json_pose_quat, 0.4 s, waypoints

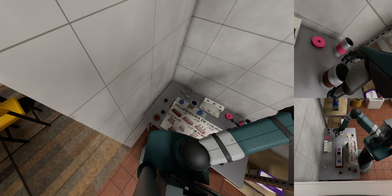R 361 -486 90, 0 0 -100, 50 -86 0, 85, tips 15 -3 124, 24 97 125, 6 97 125. Base. Camera 5 189 931, 49 12 -86, 24 -97 0
{"arm": {"position": [0.361, -0.486, 0.090], "rotation": [0.001, -0.965, -0.262, 0.000], "gripper": 0.085, "thumb": [0.015, -0.003, 0.124], "index": [0.024, 0.097, 0.125], "middle": [0.006, 0.097, 0.125]}, "base": [0.000, 0.000, 0.000]}

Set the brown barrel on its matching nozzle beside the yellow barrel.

{"arm": {"rotation": [0.001, -0.965, -0.261, 0.001], "gripper": 0.069, "thumb": [0.015, 0.006, 0.124], "index": [0.024, 0.086, 0.125], "middle": [0.006, 0.089, 0.125]}, "base": [0.000, 0.000, -0.001]}
